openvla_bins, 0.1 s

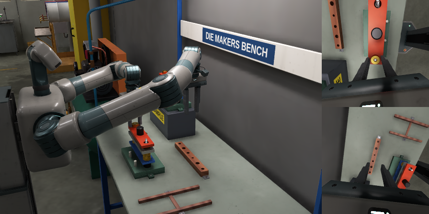R 141 15 1481, 3 93 36, -89 18 -41, 43. L -129 80 1610, 2 93 36, -86 20 -47, 43. Base. Camera 832, -2 -93 -36

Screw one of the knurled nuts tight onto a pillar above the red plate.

128 128 128 128 128 128 86 128 129 128 127 93 114 86 128 128 128
